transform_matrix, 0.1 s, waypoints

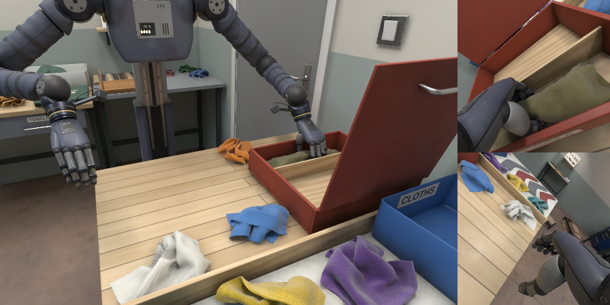R 476 -270 933, 8 2 -100, 98 18 8, 74, tips 15 2 124, 21 91 126, 4 91 125, -12 92 122, -27 91 108. L 504 394 839, -3 -1 -100, -100 -9 3, 33, tips 15 -24 124, 21 -75 125, 4 -70 125, -13 -76 121, -27 -78 109. Base. Camera 1165 -195 1304, -81 37 -46, 41 91 1
right matrix: -0.182 0.980 0.082 0.476 0.983 0.182 0.016 -0.270 0.000 0.084 -0.996 0.933; gripper: 0.074; thumb: 0.015 0.002 0.124; index: 0.021 0.091 0.126; middle: 0.004 0.091 0.125; ring: -0.012 0.092 0.122; little: -0.027 0.091 0.108
left matrix: 0.086 -0.996 -0.027 0.504 -0.996 -0.085 -0.007 0.394 0.004 0.027 -1.000 0.839; gripper: 0.033; thumb: 0.015 -0.024 0.124; index: 0.021 -0.075 0.125; middle: 0.004 -0.070 0.125; ring: -0.013 -0.076 0.121; little: -0.027 -0.078 0.109
base: 0.000 0.000 0.000

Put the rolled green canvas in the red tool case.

right matrix: -0.184 0.979 0.082 0.475 0.983 0.184 0.017 -0.270 0.001 0.084 -0.996 0.932; index: 0.021 0.091 0.125; little: -0.027 0.093 0.108
left matrix: 0.078 -0.997 -0.005 0.504 -0.997 -0.078 0.000 0.393 -0.001 0.005 -1.000 0.844; gripper: 0.064; thumb: 0.014 -0.006 0.123; middle: 0.004 -0.095 0.124; little: -0.027 -0.079 0.109
base: 0.000 0.000 0.001
